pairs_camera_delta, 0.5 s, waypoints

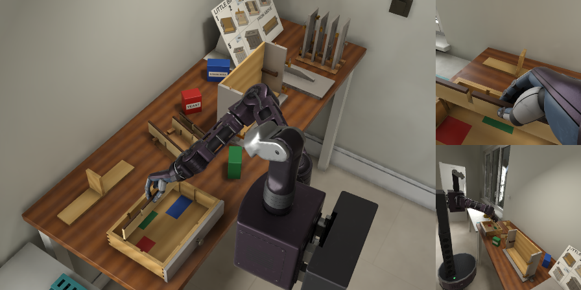R -206 167 1594, -31 90 30, -83 -41 39, 3, tips 12 31 104, 19 46 105, 6 47 105, -9 36 47, -18 35 43. Base. Camera 1396, 2 -69 -72

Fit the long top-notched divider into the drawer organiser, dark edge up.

position x=-1 y=+9 z=+9 rotation rx=-0.1 ry=+0.3 rz=+0.3 grip=-3 thumb thumb_x=+2 thumb_y=+14 thumb_z=-5 index index_x=-2 index_y=-8 index_z=-3 middle middle_x=-1 middle_y=-6 middle_z=-3 ring ring_x=+0 ring_y=+0 ring_z=+0 little little_x=+0 little_y=+0 little_z=+0 | base forward=+0 left=+0 turn_left=+0.0
